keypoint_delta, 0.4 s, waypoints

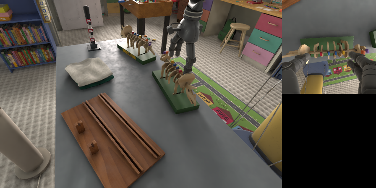R 174 333 580, -2 100 7, -18 -7 98, 118, tips 0 -70 177, 15 71 178, -15 70 178. Camera 500, 1 67 74, 100 -2 0

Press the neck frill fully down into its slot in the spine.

R507500477501500496499499504t500497500i500500500m500500500
